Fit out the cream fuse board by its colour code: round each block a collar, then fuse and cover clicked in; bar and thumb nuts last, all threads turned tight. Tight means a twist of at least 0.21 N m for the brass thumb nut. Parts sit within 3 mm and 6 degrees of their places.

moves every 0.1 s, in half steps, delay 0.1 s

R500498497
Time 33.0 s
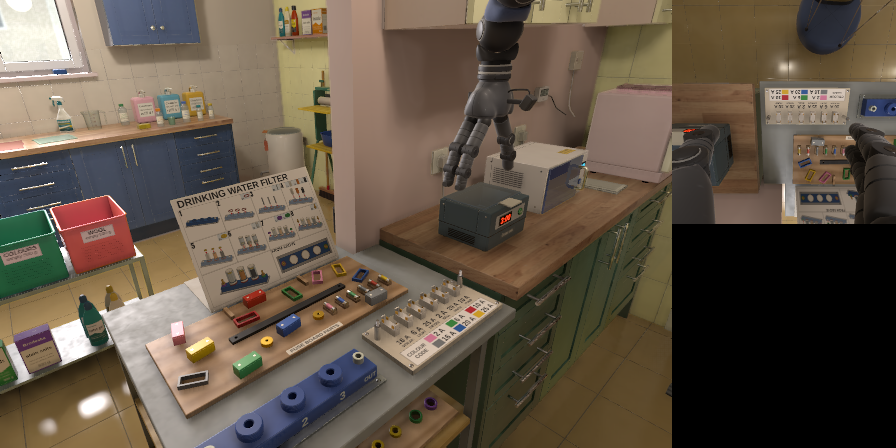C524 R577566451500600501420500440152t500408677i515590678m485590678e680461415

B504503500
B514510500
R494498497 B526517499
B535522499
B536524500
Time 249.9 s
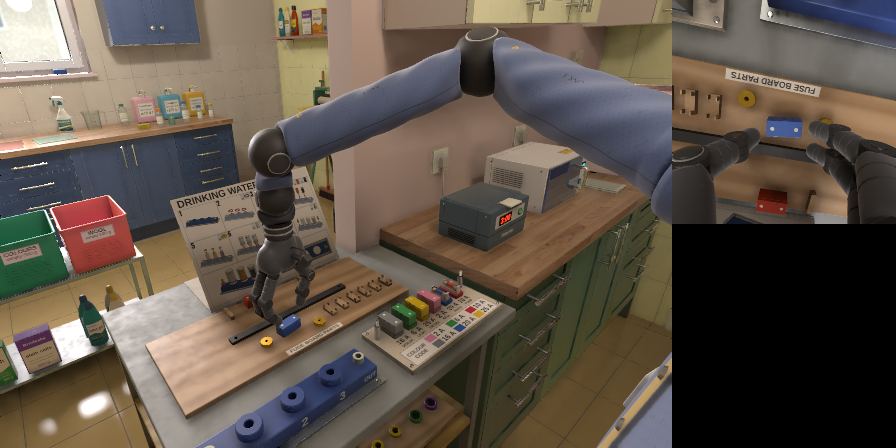C524 R470636435500600500432500427057t500460676i515539678m485540678e571513449

R499514499
R499528499501498499500
R500534497
R500528497
R500524497
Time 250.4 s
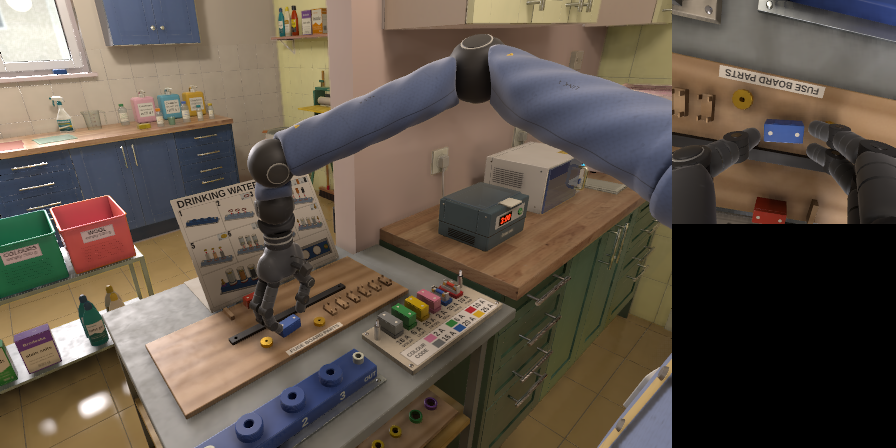C524 R470642435500600500432500426057t500460676i515539678m485540678e570516449

R499516496
R499506496
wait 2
Rt500504500i500496500m500496500
R500498497
Ri500496500m500496500
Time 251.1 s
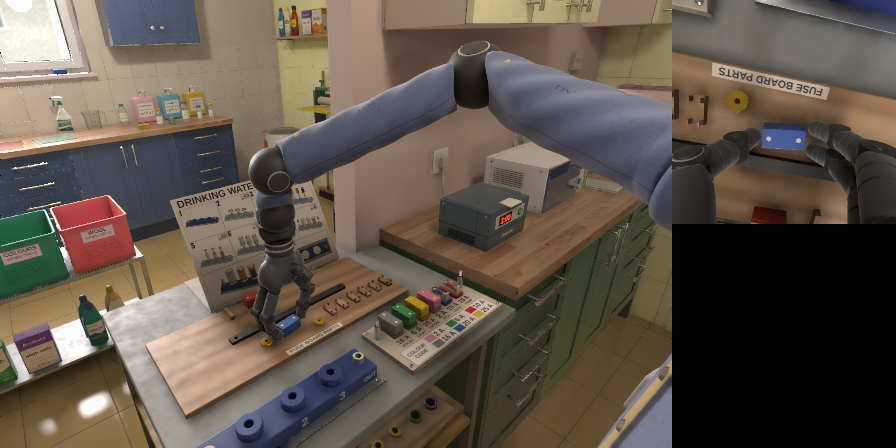C524 R470645435500600500432500426056t500460676i515539678m485539678e569519450

Rt500503500i500496500m500496500
Rt500506499i500495499m500495499
Rt500515497i500489498m500490498
Rt500521494i500484496m500485496
hold
R500490497t500521494i500482496m500483496
R500478497
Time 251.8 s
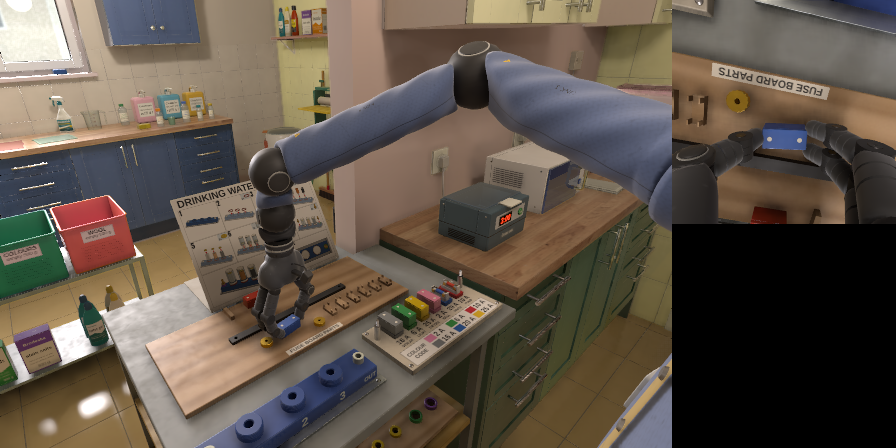C524 R470645435500600500432500426047t500465676i515535678m485535677e569519450

R504458499e508476497
R508438500500498500500t500520494i500483496e515462495
R531434505500490500500m500485497
R565446516500474500500
R591466524500462500500
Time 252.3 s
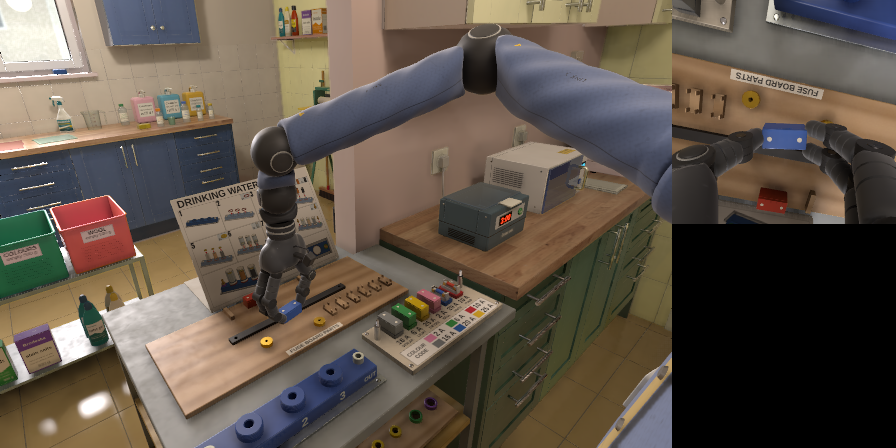C524 R473634436500600500435500424047t500465676i515535678m485535677e574511449

R601484528499456499500t500519495i500484497e592478517
R602496526499454499500e592482514
R601496525499452499500t500518495m500486497e594486512
R602496523500452497500i500485496e598490511
R604498525500454497500t500517495e596494507
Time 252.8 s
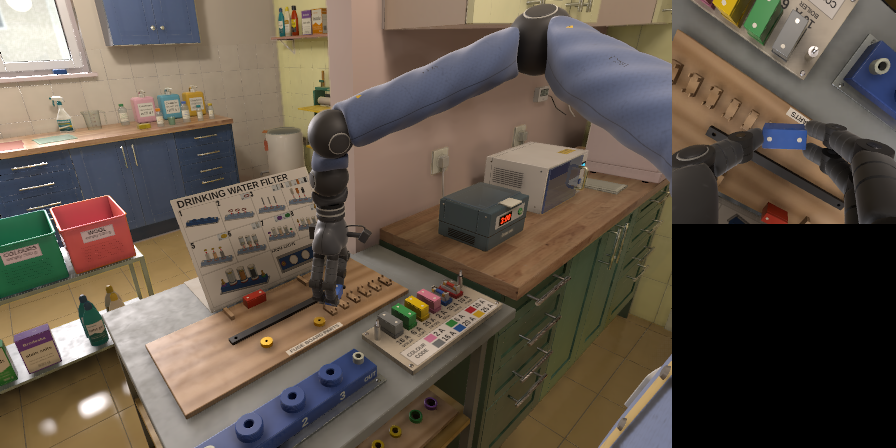C524 R500630443499600500471500404047t500465676i515535678m485535678e600504454

R605496526501454499500i500486496m500487497e599498504
R605496526500452500500t500517496e600496499
R604496525499452499500
R604498525500454497500
R602496526501454499500
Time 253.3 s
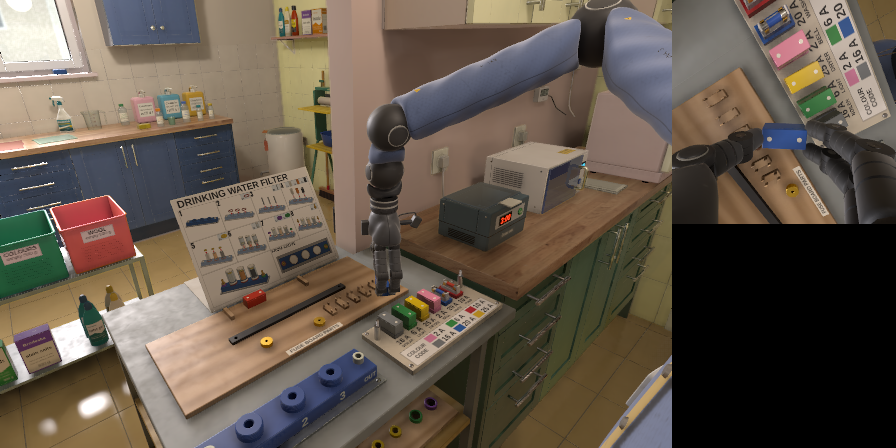C524 R528630451499600500515500401047t500465676i515535678m485535678e629502454

R602496526500452497500e600506485
R601498525500454497500e594506483
R595504522499456499500e590514481
R575514517500464500500e572520486
R545526510501478499500e541532498
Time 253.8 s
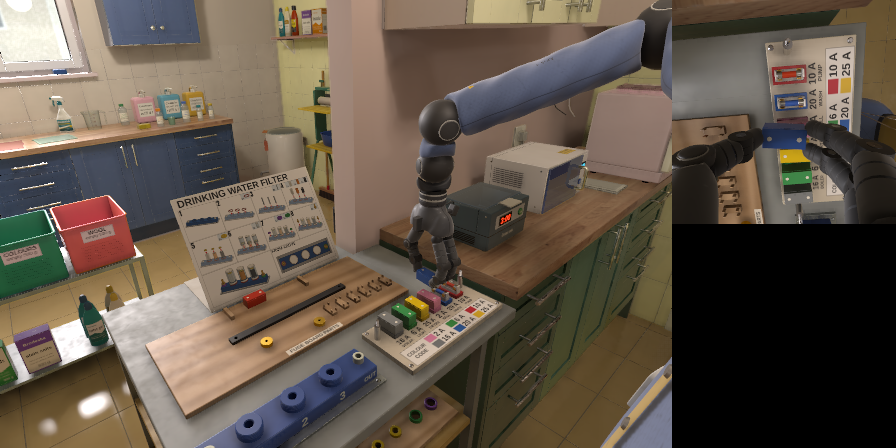C524 R556630458499600500555500417047t500465676i515535678m485535678e656504449

R518524504501490499500e517532505
R504512499e506522506
R500500497
hold
hold
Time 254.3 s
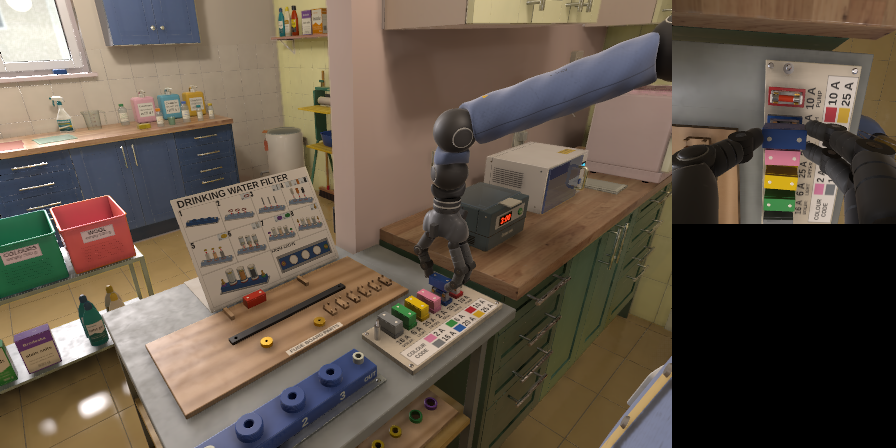C524 R562635460500600500564500423047t500465676i515535678m485535678e662509449

hold
R500508497500502500500
R500518497500504500500
R499520499500504500500
R499516499
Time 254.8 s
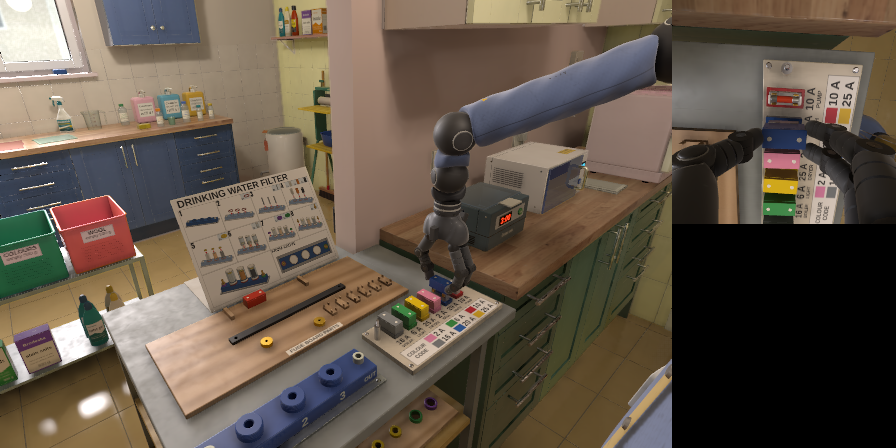C524 R563638460500600500563500422047t500465676i515535678m485535678e662511450

R499516496
R499516496e503524506
R500508497e501522504
Re504512501
R500498497
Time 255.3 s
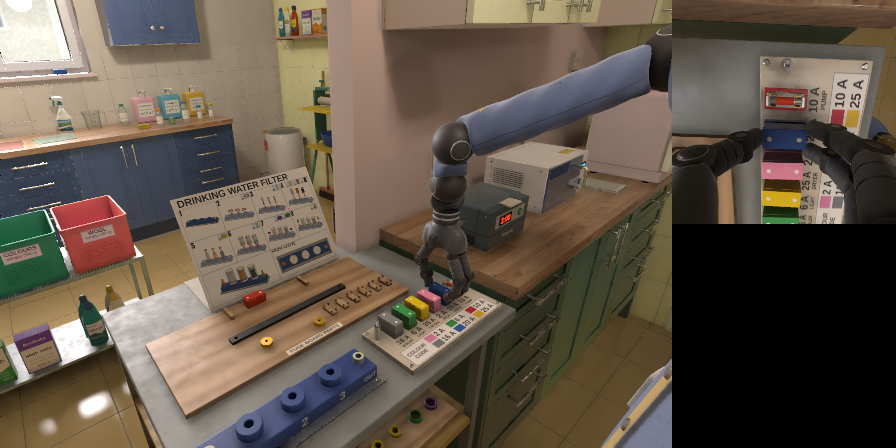C524 R562642460500600500562500422047t500465676i515535678m485535678e661515451

hold
hold
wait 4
R500502497t500526491i500479494m500480495
R500506497t500537484i500470490m500471491
R500512497t500538484i500469490m500470491
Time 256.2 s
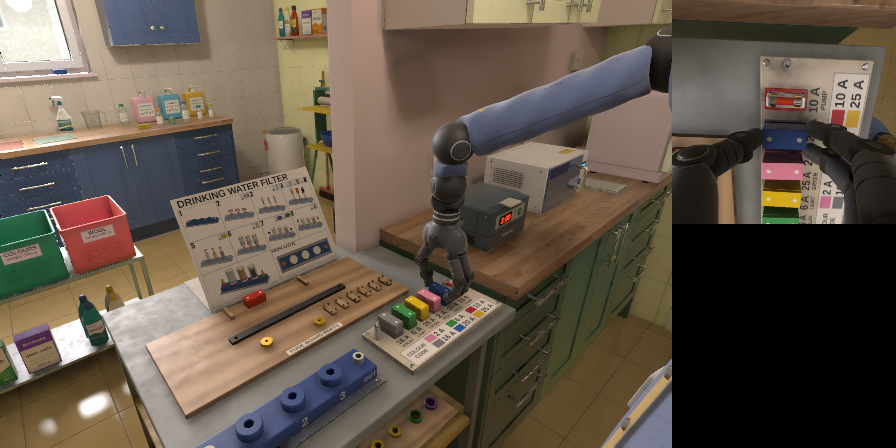C524 R562643460500600500562500421047t500465676i515535678m485534678e661515451

R503520497t500538484m500470490
R503522497i500468490
R503526497i500469490
hold
R506526497
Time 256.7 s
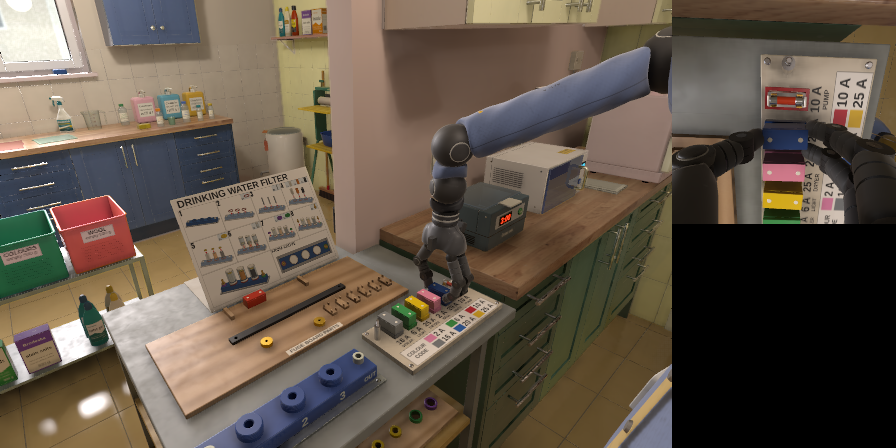C524 R562643460499600500562501421045t500467675i515535677m485534677e661516452

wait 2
R506516497t500519495i500483497m500485497
R506508497t500499500i500499500m500499500
R506504497t500499500i500501500m500501500
R504500496t500498500i500502500m500502500
R503496497t500498500i500504500m500503500
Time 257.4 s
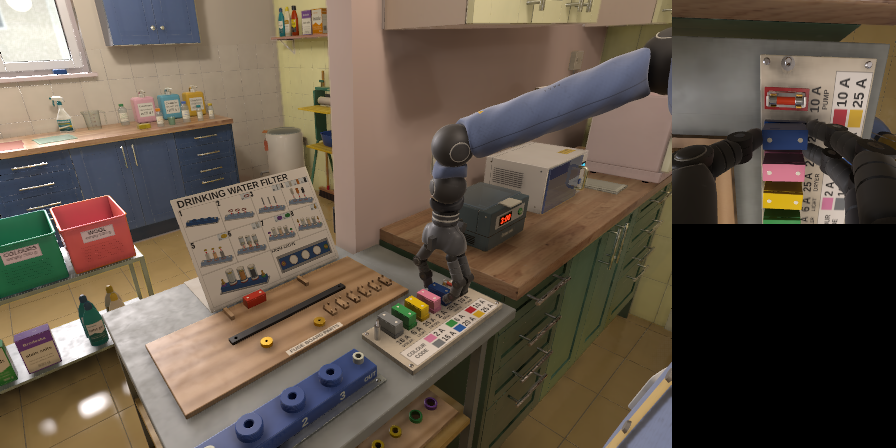C524 R562644460499600500562500421049t500464675i515536678m485535677e661516451

R501492496t500496500i500505500m500504500
R500480497t500495501i500504500m500505501
R497468497t500495502
R483452498501504499500t500497501
R462442497501512499500e469468501
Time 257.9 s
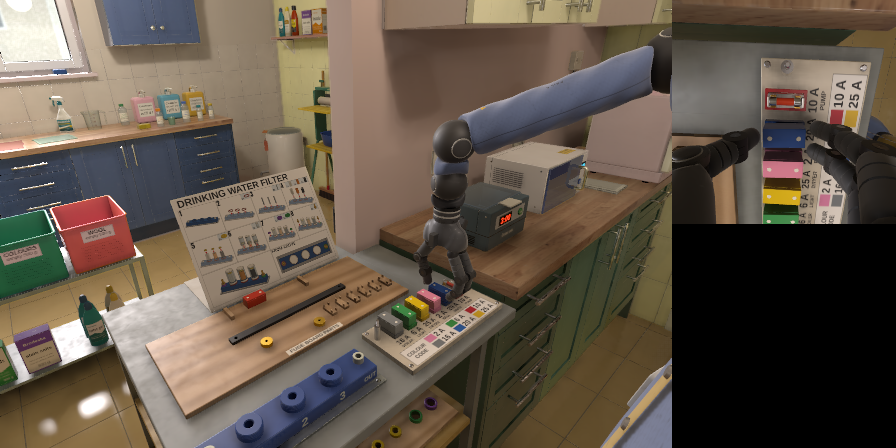C524 R562640460499600500562501421060t500458676i515541678m485541678e662515451

R426454499500526500500e435468510
R400476500500536500500e404482519
R387494499500542500500e387494522
R384498499500544500500
R387498499500542500500
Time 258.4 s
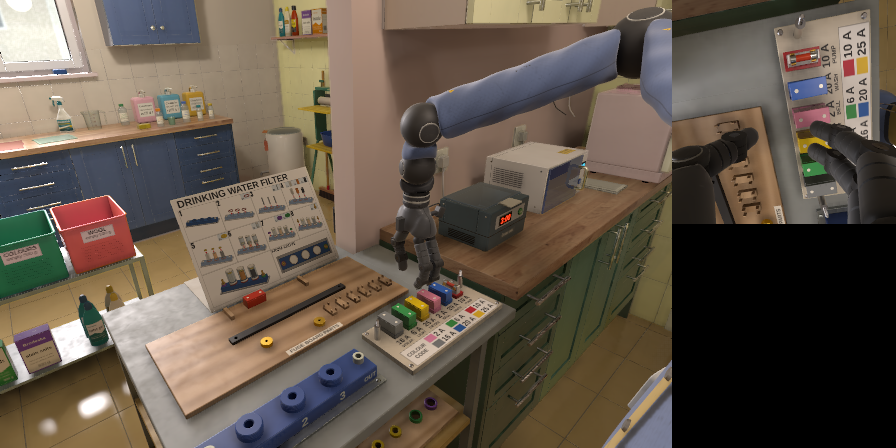C524 R542632460500600500540500408062t500457676i515541678m485541678e642508454

R390496499501542501500
R387496499501544501500e395512508
R387498499501544501500e395508502
R387498499501542501500
R387498499501542501500
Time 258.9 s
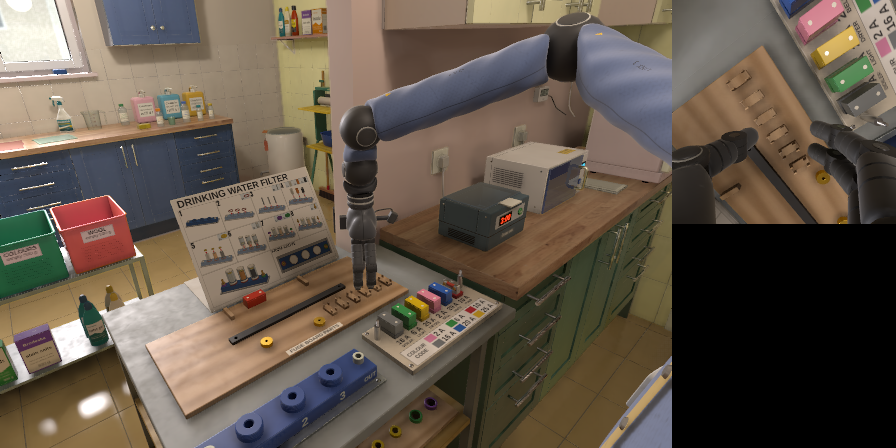C524 R511632461501600500500500400062t500457676i515541678m485541678e612509456

R387498499501542501500
R390498499501542501500
R387498499503542503500e394520481
R387498499504542501500
R385496498503542500500e386512465
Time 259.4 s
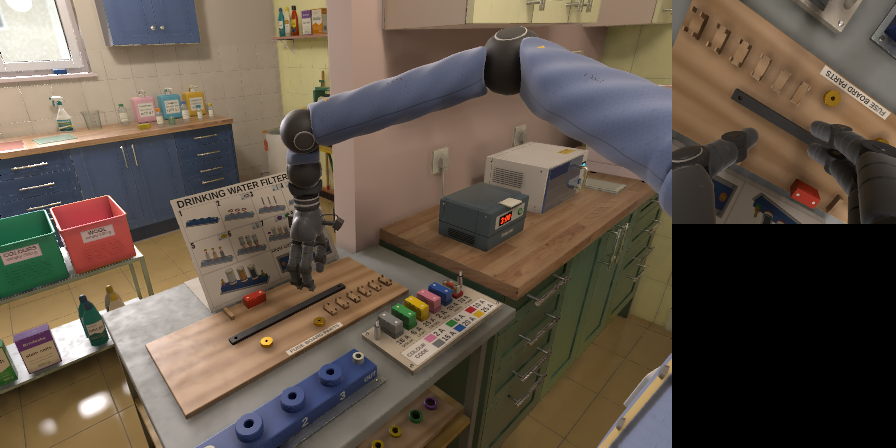C524 R481632462500600499460500408062t500457676i515541678m485541678e583514453

R388498498501542501500e387504458
R391498501501542501500e392516457
R402504500503538503500e402532461
R429518499503526503500
R462528499501516501500
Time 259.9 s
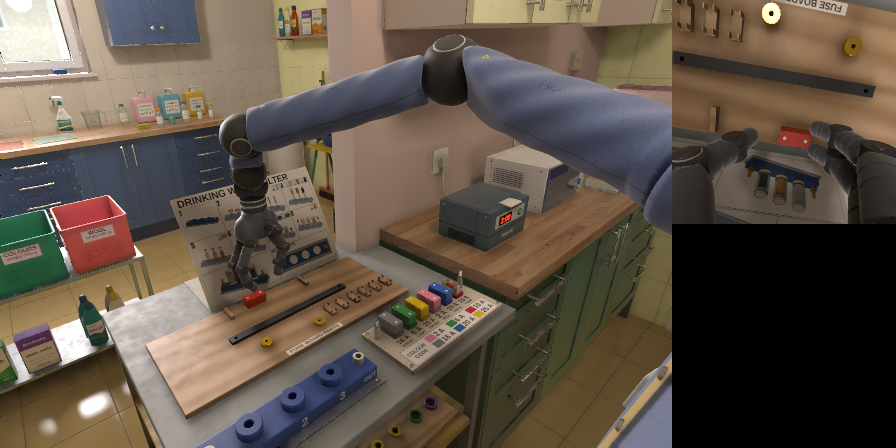C524 R451632462501600499428500430062t500457676i515541678m485541678e554517442

R486518500
hold
hold
hold
R500514497
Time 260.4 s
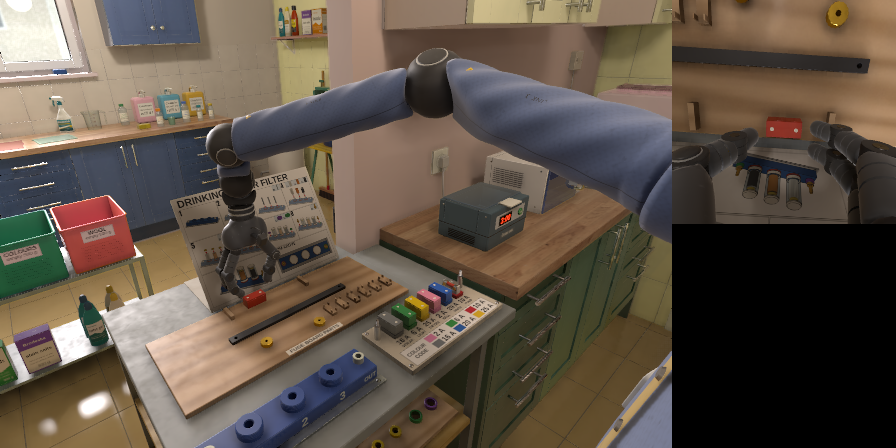C524 R446636463500600499424500436062t500457676i515541678m485541678e549521440

R499528499
R499532499
R500526497
R503522497
R503516497
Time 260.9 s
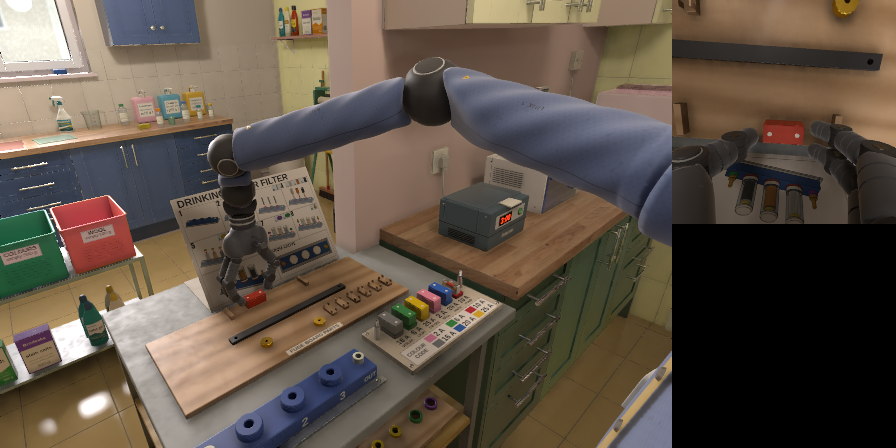C524 R445643463500600500424500435062t500457676i515541678m485541678e548525441

R500506497
hold
hold
hold
Rt500505500i500496500m500495500
hold
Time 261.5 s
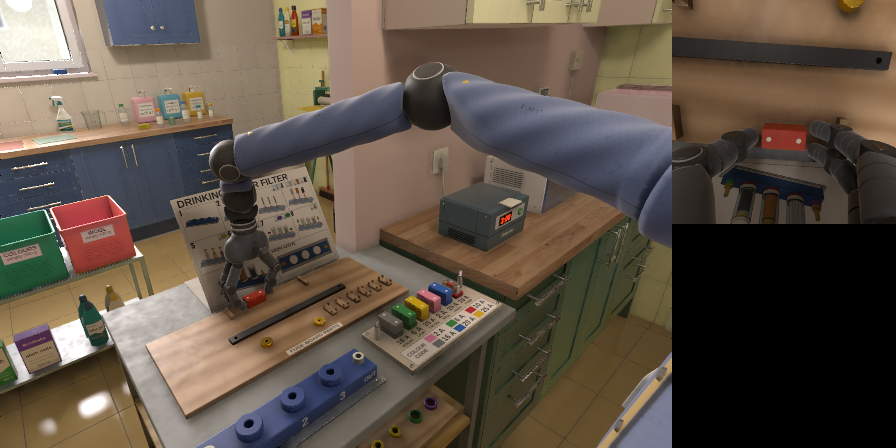C524 R446645463500600500424500435062t500457676i515541678m485541678e548527441

Ri500496500m500495500
R500498497t500505500i500496500m500495500
Ri500496500m500496500
Ri500497500
Rt500512497i500492498m500491497
Rt500520494i500486497m500485496
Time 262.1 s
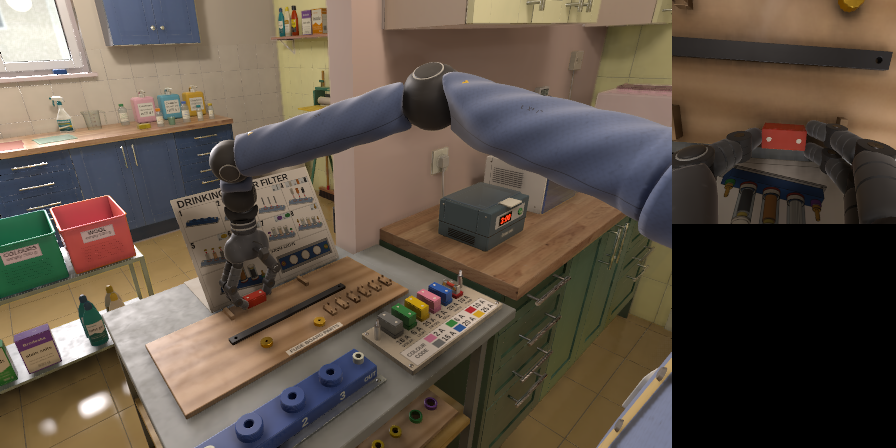C524 R446645463500600500424500435050t500463677i515536678m485536678e548527441

R500490497t500521494i500485497m500484496
R500476497t500521494i500484496m500483496
R506454497
R516432498501498499500e511460497
R541430498500488500500t500519494e538450509
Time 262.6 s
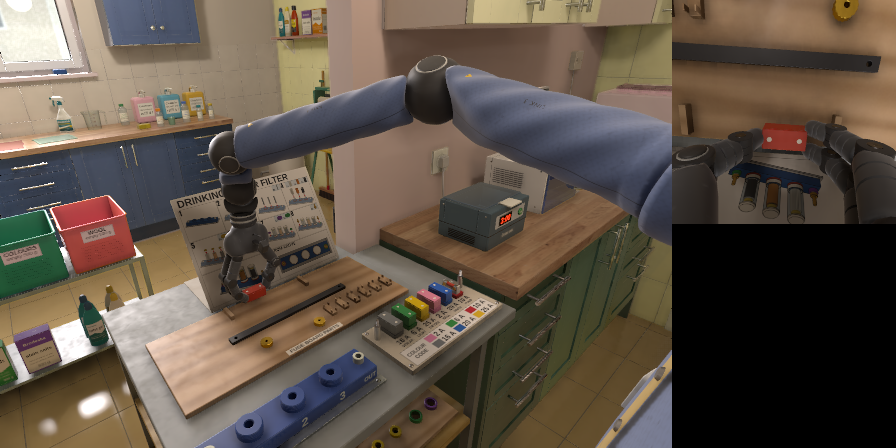C524 R446639463500600500424500435047t500465676i515535678m485535678e549524441

R575448500500476500500e573454525
R603474502500466500500t500519495i500485497m500484497
R613490503499460499500
R613496503499458499500
R610498501499460499500t500518495i500486497e595480525
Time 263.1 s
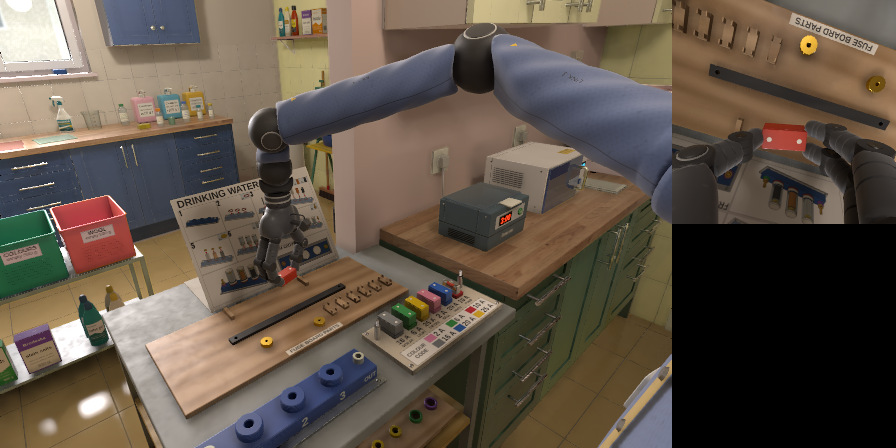C524 R470630464499600501444500417047t500465676i515535678m485535678e570512448

R612496499499460499500m500485496e595476519
R613496501499458499500t500517496i500487497
R612496502499458499500t500516496m500486497
R615498502500460497500
R612498502500460497500i500488497m500487497e596488507
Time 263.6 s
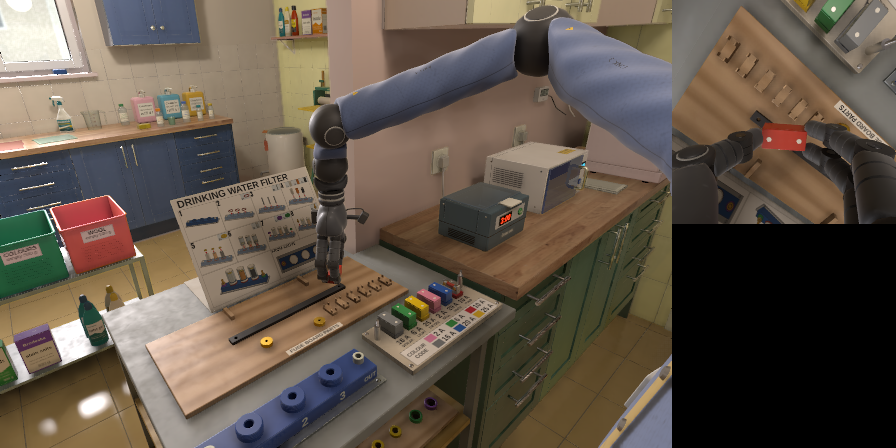C524 R500630465499600501480501402048t500464676i515535678m485534678e599506454

R612498502499460499500e598490502
R610496501499460499500e599492498
R612496502499460499500e602496495
R612496502499460499500e603504494
R612496502499460499500e613532498
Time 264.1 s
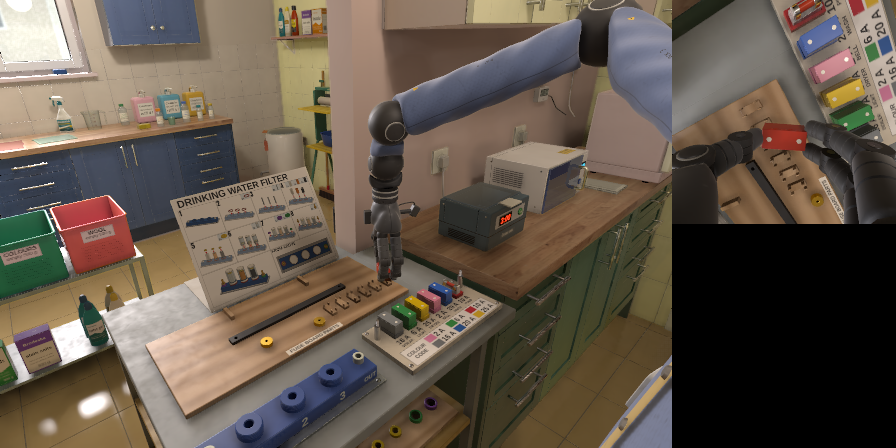C524 R531630466499600501518501402048t500464676i515535678m485534678e628502454

R612498502500460497500e614538494
R612498502500460497500e609526485
R608498501500460497500e601516478
R605502501500462497500e599518475
R583512500500470497500e576524482
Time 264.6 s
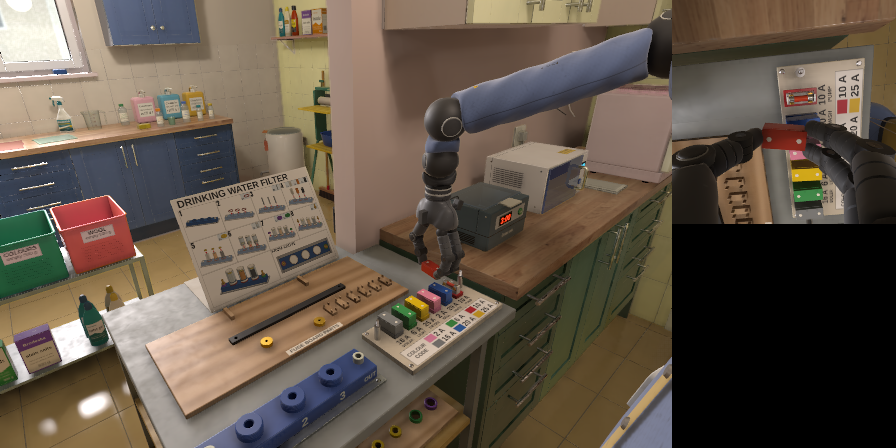C524 R561630467499600501554501416048t500464676i515535678m485534678e659508450

R551526499499482499500e541524492
R521526498499490499500
hold
R500498497501500499500
R500496497
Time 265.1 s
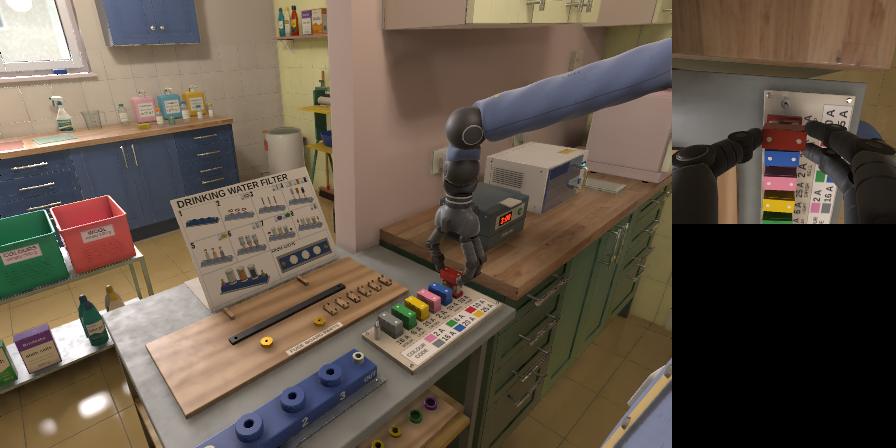C524 R571636467500600500564500423048t500464676i515535678m485534678e670512447

hold
R500502497
R500512497500498500500
R500520497
R500520497
